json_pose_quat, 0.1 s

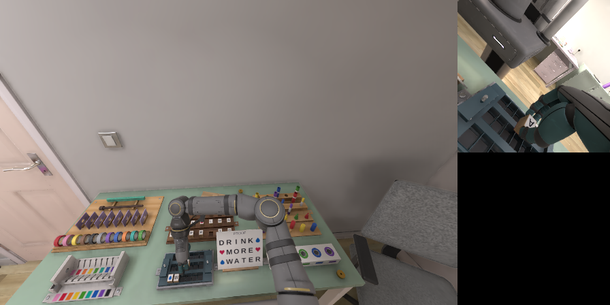R 302 282 77, 0 0 -100, -100 1 0, 17, tips 13 25 104, 18 54 105, 4 54 106. Base. Camera 29 151 723, 84 -8 -53, -9 -100 0
{"arm": {"position": [0.302, 0.282, 0.077], "rotation": [0.001, 0.703, -0.712, 0.002], "gripper": 0.017, "thumb": [0.013, 0.025, 0.104], "index": [0.018, 0.054, 0.105], "middle": [0.004, 0.054, 0.106]}, "base": [0.000, 0.000, 0.000]}

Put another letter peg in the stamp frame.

{"arm": {"position": [0.274, 0.300, 0.070], "rotation": [0.001, 0.702, -0.712, -0.001], "gripper": 0.002, "thumb": [0.015, 0.043, 0.099], "index": [0.017, 0.043, 0.102], "middle": [0.004, 0.047, 0.103]}}
